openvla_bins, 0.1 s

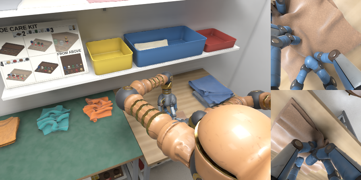R 276 285 1069, -12 52 85, -95 20 -25, 7, tips 0 -8 176, -20 0 142, -2 19 177, -68 1 179. L 222 185 1193, 10 93 36, -95 20 -25, 6, tips 0 6 176, 68 0 179, 2 -19 178, 20 0 142. Base. Camera 920, 1 -77 -64

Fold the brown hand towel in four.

128 128 128 128 128 128 0 128 128 128 128 128 128 128 128 128 128 128 128 128 128 128 128 128 128 1 128 128 128 128 128 128 128 128 128 128 128 128 128 128 128
